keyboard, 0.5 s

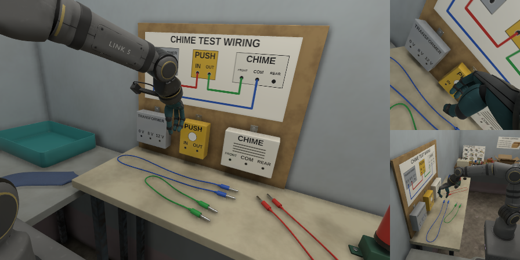R -49 201 570, -1 100 0, 39 0 92, 23, tips 12 22 104, 18 57 105, 4 58 105. Base. Camera 1243, 3 33 94, 100 -9 0

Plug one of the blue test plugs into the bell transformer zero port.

> d99 f68 s16 z2
